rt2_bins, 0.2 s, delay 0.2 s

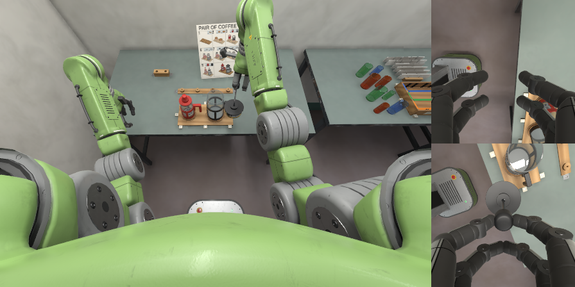R 574 -100 357, -1 0 -100, 95 -31 -1, 17, tips 19 -15 145, 18 18 146, -18 4 141, -18 -5 140. L 481 379 260, -1 0 -100, 100 1 -1, 38, tips 19 27 147, 18 -27 146, -18 -27 146, -18 27 147. Base. Head 0 66. Camera 94 1 871, 40 0 -91, 0 -100 0

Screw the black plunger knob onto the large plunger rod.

0 137 150 132 128 128 147 251 128 128 128 128 128 128 128 128 128 128 128 128 128 128 128 128 128 128 178 128 128 128 128 128 128 128 128 128 128 128 128 128 128 128 128 128
